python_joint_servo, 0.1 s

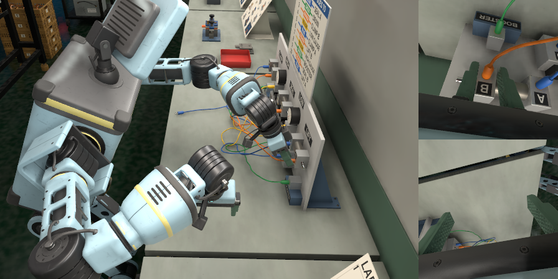R joints 147 76 -101 113 120 -93 -49, 406 -342 240, 0 33 -94, -100 1 0, 110. L joints 122 -3 -92 61 69 -77 65, 662 -57 170, 52 -1 -85, 2 100 0, 29. Torso joints 417. Base. Camera 391 -944 912, 2 80 -60, 100 0 2
right.servo_j([2.557, 1.334, -1.757, 1.972, 2.086, -1.619, -0.860])
right.gripper.move(0.110)
left.servo_j([2.135, -0.046, -1.607, 1.061, 1.204, -1.342, 1.136])
left.gripper.move(0.029)
torso.move(0.417)
base.move(0.000, 0.000, 0.000)

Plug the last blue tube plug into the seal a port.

left.servo_j([2.135, -0.045, -1.607, 1.060, 1.205, -1.343, 1.135])
